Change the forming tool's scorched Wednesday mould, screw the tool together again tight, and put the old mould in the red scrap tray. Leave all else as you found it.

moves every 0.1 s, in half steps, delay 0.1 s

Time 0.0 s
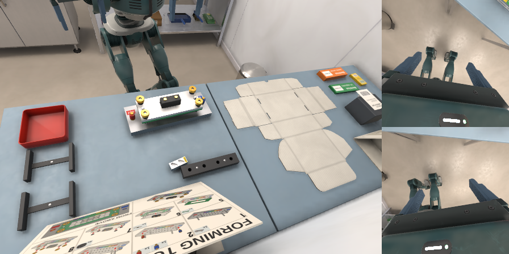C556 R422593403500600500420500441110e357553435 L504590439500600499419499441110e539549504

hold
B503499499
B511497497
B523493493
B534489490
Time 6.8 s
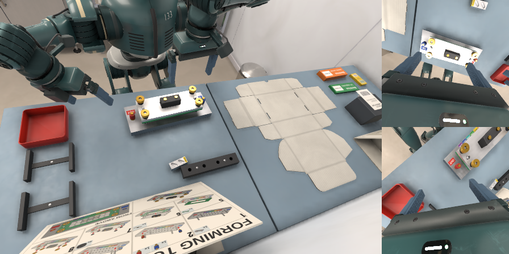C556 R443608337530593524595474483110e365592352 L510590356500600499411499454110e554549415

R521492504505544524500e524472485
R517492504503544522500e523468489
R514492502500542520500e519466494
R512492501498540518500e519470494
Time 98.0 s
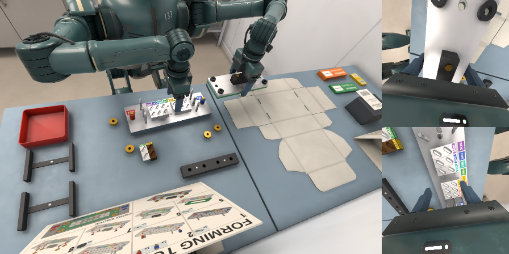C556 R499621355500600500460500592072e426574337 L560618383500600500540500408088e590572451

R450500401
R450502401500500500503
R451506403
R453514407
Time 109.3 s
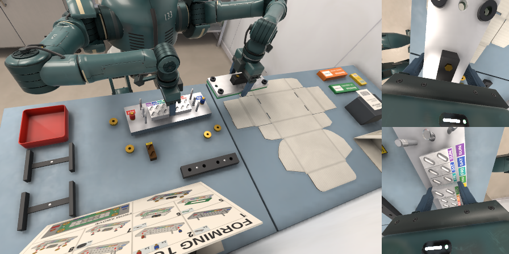C556 R497632359508600504461500592057e420582335 L559618383500600500540500408088e589572451

R502504502495500509500
R504504502497500508500
R504506502499500506500
hold
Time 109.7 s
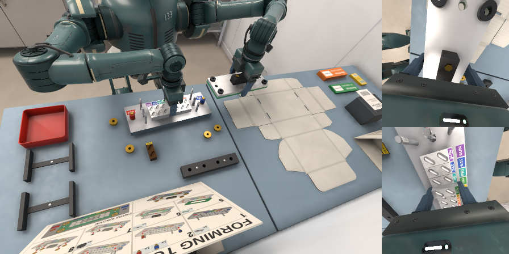C556 R497633359501600501461500592057e424580336 L559618383500600500540500408088e589572451

hold
hold
R502506504
R502512502
R500516502
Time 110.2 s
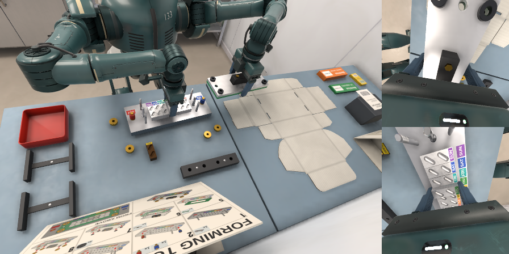C556 R497634359499600500460500592057e425580336 L559618383500600500540500408088e590572451

R500514502
R500512500
hold
hold
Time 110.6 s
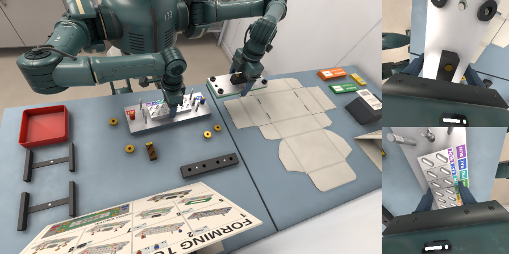C556 R497637359500600501460499592057e425582335 L559618383500600500540500408088e590572451

R502502500500500500512
hold
hold
hold
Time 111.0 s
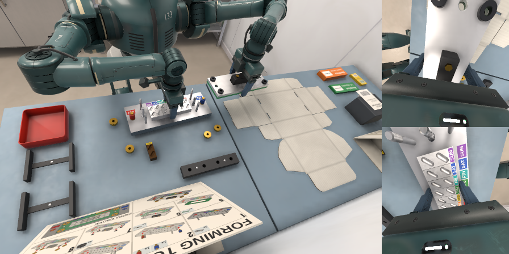C556 R497637359500600501460499592068e425582335 L560618383500600500540500409088e590572451

hold
R498490500
R498478500
R500456500
R498436500
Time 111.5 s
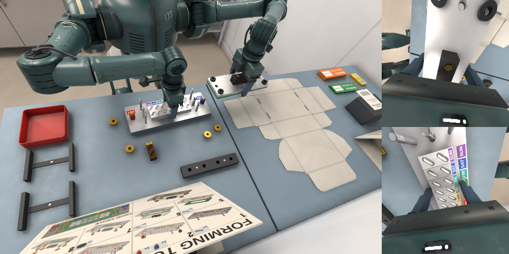C556 R497635359500600501460499592069e425581335 L560618383500600500540500408088e590572451

R492428499
R481430494 L498494500
R456454485500506500500 L492494497
R431480478500512500496e428492500 L481492494
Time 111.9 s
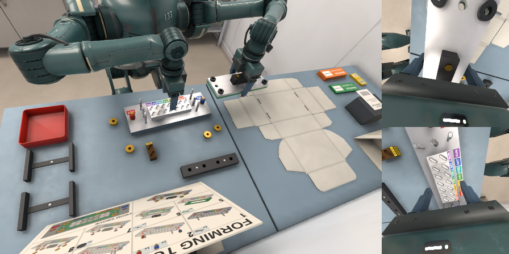C556 R495621358500600500461500592069e423575337 L560618383500600500540500409088e590572451

R412494472500516500500e408500503 L464492488
R404498469500518500491 L450492482
R399500465500520500500 L435494475
R399500465500522500495 L422494471
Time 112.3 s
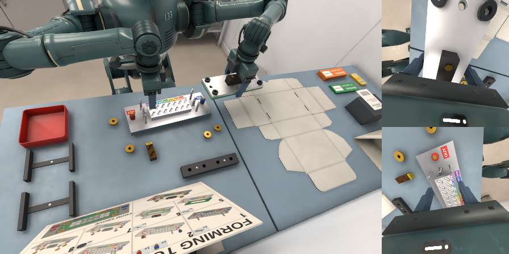C556 R478618352500600500471500596060e404575337 L553618380500600500540500409088e588570446

R400500467498520502500 L418494471e467474441
R402500467498520502495 L418494469e463474440
R408500468500520500500 L416492469e459476438
R418500473500520500500 L416492469e455480439
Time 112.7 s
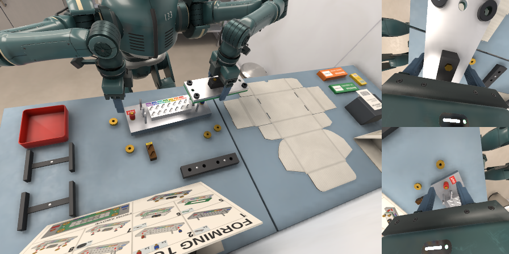C556 R457618345500600500486500599050e382580343 L536618374500600500541500409088e581566433

R441500481500518502500 L418494469e451482441
R465500490500514502500 L418494469e447484444
R485500496 L416494469e443486444
R496500498500502500497 L418494469498502500500e442488448
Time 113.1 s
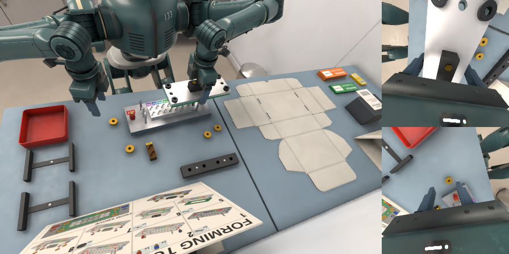C556 R443618340500600500499500600050e371584349 L518618367500600500541500409088e570562419

R500500500 L424494472e444492454
L435496475e449494462
L454504483e463500472
L471514489e478504482
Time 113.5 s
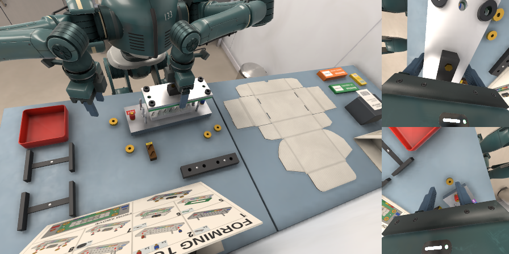C556 R443618340500600500500500600047e370584349 L501618360500600500540500408088e558560409

L487518495e493508491
L498516498e500506496
L500514502e502506498
L500514502e502506498
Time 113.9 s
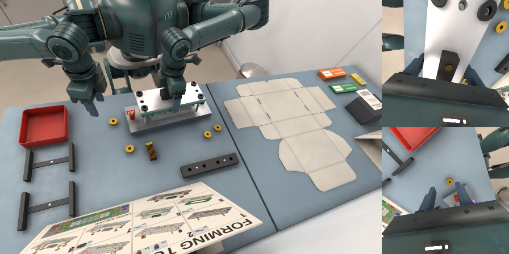C556 R443618340500600500500500600047e370584349 L497623359500600500540500408088e555562406

L500512502e502506498
L500514500e502504498
L500514500e500504496
L500514500e502506498
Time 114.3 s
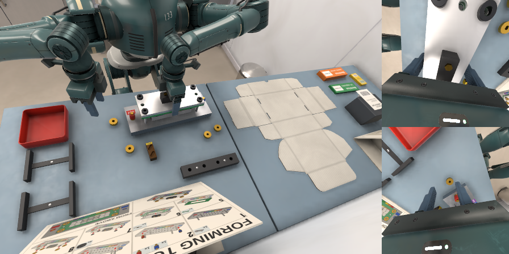C556 R443618340500600500500500600047e370584349 L497627359500600500540500408088e556564405

L500514502e502506498
L500514500e500504498
L500510500e500504498
L500508500e500504498
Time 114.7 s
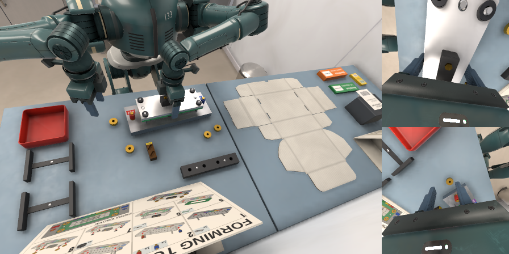C556 R443618340500600500500500600047e370584349 L497632359500600500540500408088e556566404

L500502500e500502498
hold
hold
hold
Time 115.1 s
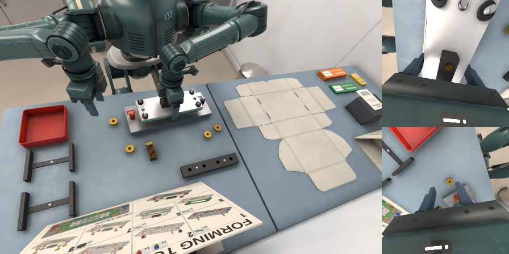C556 R443618340500600500500500600047e370584349 L497633359501600501540500408088e556566403

L500502500498500502518
hold
hold
hold
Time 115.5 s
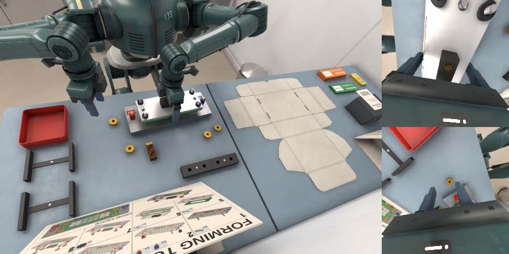C556 R443618340500600500500500600047e370584349 L497633359500600500540500408106e556566403

L500494500
R502500502 L500482500
R506500501 L500458500500496500500
R510502503 L500434500500488500500
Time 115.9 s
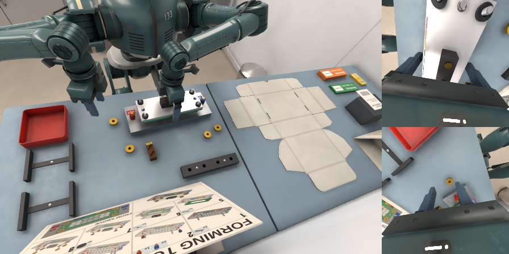C556 R443618340500600500500500600047e370584349 L497631359500600500540500408106e556566404

R513506507500498500500 L512430497500480500500e496464521
R515510508 L531446490500472500500
R517518506500498500500 L556468483500470500494
R515526504500498500500 L584488476500470500500
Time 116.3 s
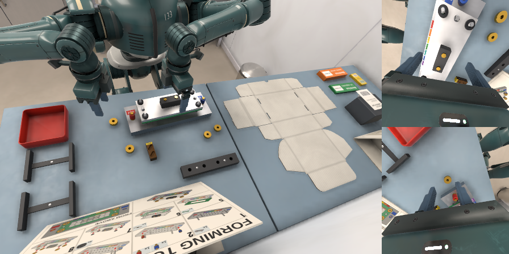C556 R446620342500600500499500600047e372584348 L502618358500600500555500416106e556560408

R511530505500498500500 L599498472500468500480
R509530505500498500500 L605502472500468500500
R508530503500496500500 L607506471500468500480
R508526501 L605514470500470500500
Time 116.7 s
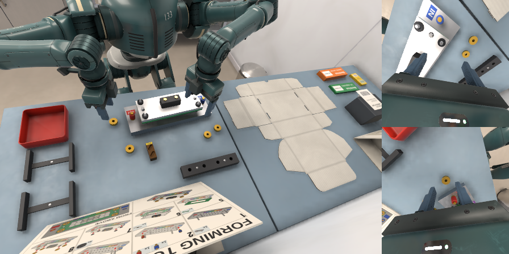C556 R448626343500600500498500600047e374585346 L523617352500600500573500431082e565562413

R504522502500498500500 L592532473500470498480
R504516502500498500500 L574554479500468498500
R502512502 L551558486500472498486e514522500
R502508502500498500500 L527546493500478500500e506512499
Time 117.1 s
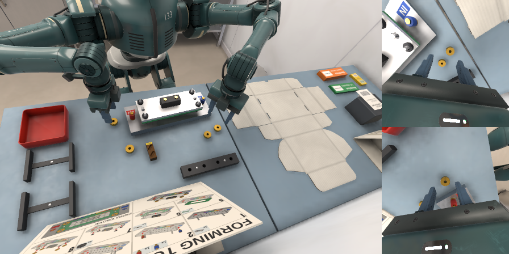C556 R450631343500600500495500600047e374587346 L542626347500600500587500450053e571567416

R500504500 L510526497500484500500
L502510500
hold
hold
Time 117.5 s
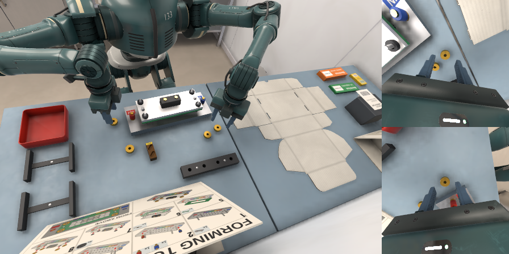C556 R450632343500600500495500600047e375587346 L544631346500600500591500458048e571569416

R500512500500500500497 L500512500498500500497
R498526498e496502502 L500526500498500498494
R498542498 L500542500
R498548500498500500496 L498548500
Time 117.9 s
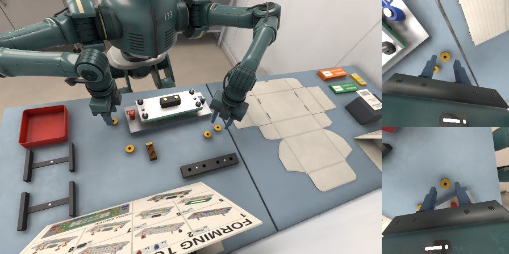C556 R449635343500600500495500600044e374588346 L544634346501600499591499458042e572570416

R500538502 L498540500
R500522500 L500524500
R500512500
L500504500500502502497
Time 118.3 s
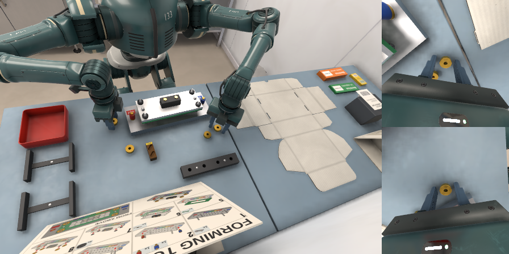C556 R449642343500600500495500600040e374590346 L544642346501600500591499458042e573573414

L500500500
L500500500500500500500
hold
R500500500500500500474 L500498500500500500476
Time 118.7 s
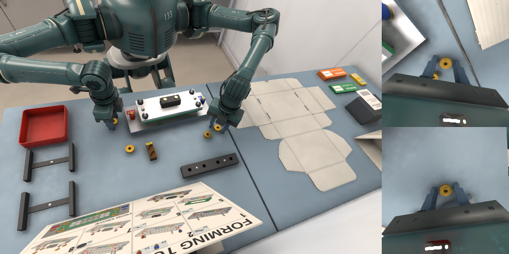C556 R449643343500600500495500600040e374591346 L544642346500600500591500458039e573574414

L500498500500500500500
hold
L500500500
hold
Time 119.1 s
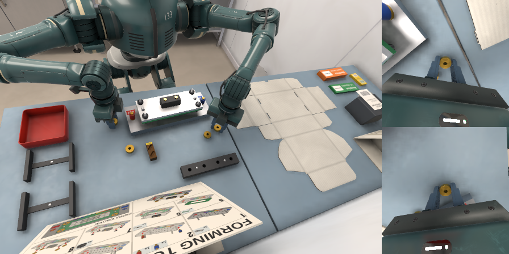C556 R449643343500600500495500600026e374591346 L544642346500600500591500458026e573574414

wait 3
R500496500 L500496500
R500490500500498500500 L500492500500496500500
R500482500500480500500 L500482500500482500500
R500474500500456500500 L500474500500466500500
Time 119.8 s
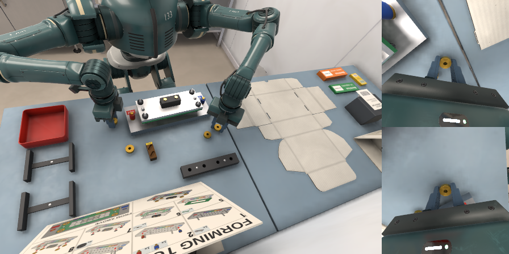C556 R449641343500600500492500600026e374590346 L544641346500600500592500460026e573573414

R500464500500436498500 L500464500500450500500
R500456500500420498500 L500456500500436500500
R500448500498414500500e504480500 L500448500500432500500
R502444502498414500500 L500444500500432498500
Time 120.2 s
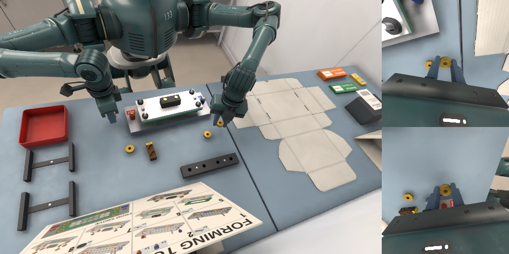C556 R449633343500600500445500583026e374589346 L544632346500600500600500499026e572569415

R507444505500414500500 L494444505500430498500e481460508
R513450509500414500500 L489450509500432500500e483462510
R522460514500414498500 L482460514500432500500e485466512
R530470519498414498500 L472470519500432500500e485466512
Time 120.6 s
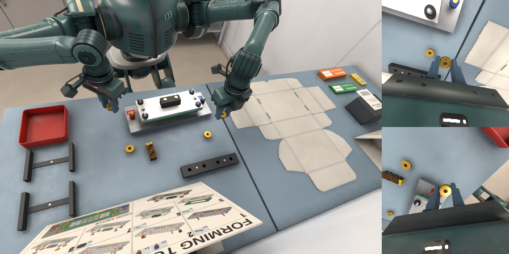C556 R452622344500600500406500533026e377585345 L542621348501600500587500549026e568561417

R539482524498414498500 L463480526500432500500
R546488529500414500500 L457488531500432500500
R550494530500412500500e558490479 L454496534500430500500
R550498530500414498500 L454498534500430500500
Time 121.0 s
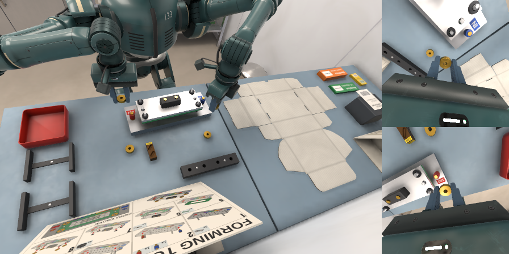C556 R460618350500600500405500470026e386583340 L534617354501600500552500585026e565554420

R544502529500414498500 L457500531500430500500
R539502524500414498500 L463502528500432500500
R532506518498414498500 L470506522500430500500e475470511
R522510514498418498500 L480508514500432500500e475472509
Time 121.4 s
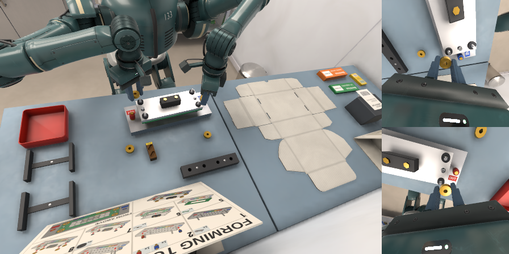C556 R470618355500600500442500419026e398583337 L525617360501600500504500600026e561548423

R511512509500428498500 L487510510500442500500
R504510504500446500500 L496510504500456500500
R502504500500470500500e502502500 L500506500500476500500
R500500500500490500500 L500500500500492500500
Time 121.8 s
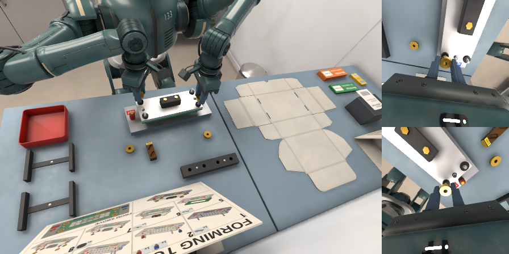C556 R472620357500600500486500401026e402586335 L523620362500600501465499594026e557543424

R500500500500498500500
hold
R500500500
hold
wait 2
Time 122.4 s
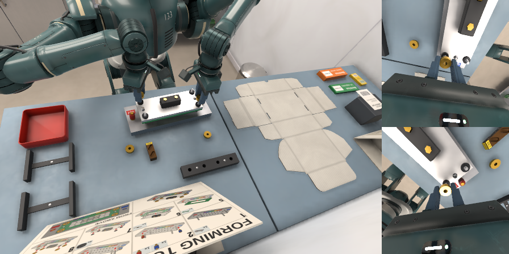C556 R472620357500600500488500401026e402585335 L523619362500600501464499593026e556543424

L502502500
hold
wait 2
R500504500500492500500 L498502498498482500500
R500510498498484500500 L498506498498466500500
